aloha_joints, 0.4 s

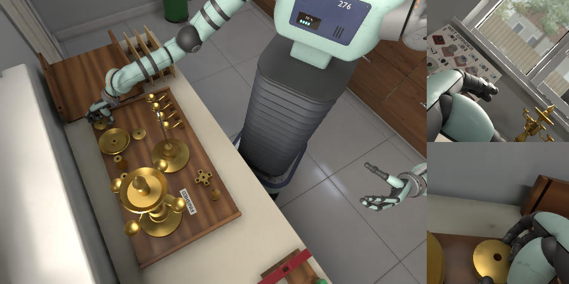R joints 32 32 19 45 27 -45 57, 577 -558 13, 38 22 -90, 50 -87 -1, 29, tips 13 12 91, 13 69 91, 5 37 59. L joints -2 74 -25 106 20 42 108, 415 291 250, 17 -98 9, -98 -18 -9, 81, tips 13 10 103, 18 -89 104, 3 -89 105. Torso joints 284. Camera 807 70 829, -43 -24 -87, -53 85 2
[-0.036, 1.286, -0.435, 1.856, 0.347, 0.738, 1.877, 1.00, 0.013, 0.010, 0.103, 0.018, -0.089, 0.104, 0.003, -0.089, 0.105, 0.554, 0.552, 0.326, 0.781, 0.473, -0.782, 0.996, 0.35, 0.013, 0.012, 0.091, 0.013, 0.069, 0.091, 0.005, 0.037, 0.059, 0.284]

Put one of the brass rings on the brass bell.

[-0.038, 1.286, -0.434, 1.856, 0.347, 0.740, 1.876, 1.00, 0.013, 0.010, 0.103, 0.018, -0.089, 0.104, 0.003, -0.089, 0.105, 0.499, 0.525, 0.377, 1.073, 0.495, -1.058, 1.120, 0.16, 0.013, 0.017, 0.090, 0.014, 0.064, 0.091, 0.005, 0.037, 0.058, 0.284]
